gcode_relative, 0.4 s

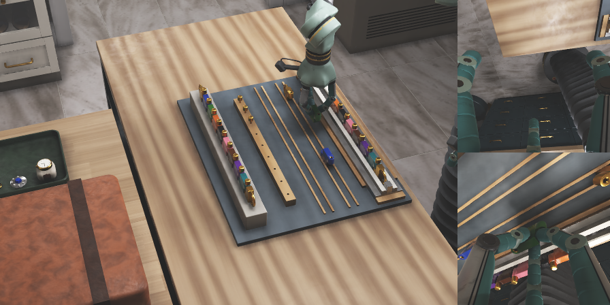R 406 -401 960, 1 0 -100, -99 -13 -1, 11, tips 0 -15 147, 11 6 146, -12 8 147. L 519 152 1175, 0 0 -100, 0 -100 0, 142, tips 0 82 147, 71 -41 147, -71 -41 147. Base. Camera 1487 592 2136, -46 -57 -67, -77 64 -2

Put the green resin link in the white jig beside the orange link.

T1 G91 G1 X-66.4 Y-32.4 Z4.0 A0.0 B0.0 C0.0 S0.0
